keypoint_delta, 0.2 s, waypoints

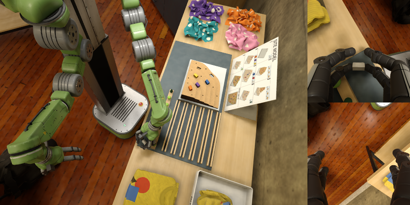R -374 807 106, 0 100 0, 91 0 41, 126, tips 18 -74 147, 18 74 147, -18 74 147, -18 -74 147. L -47 982 225, -38 86 -33, -66 0 75, 15, tips 19 17 145, 18 -14 144, -18 -19 145, -18 19 145. Base. Camera 1028, 1 90 43, 100 -1 0

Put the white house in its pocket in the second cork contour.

R500500500 L500497500502500497496500504t500498500i500503499m500507498r500492498 B500500500
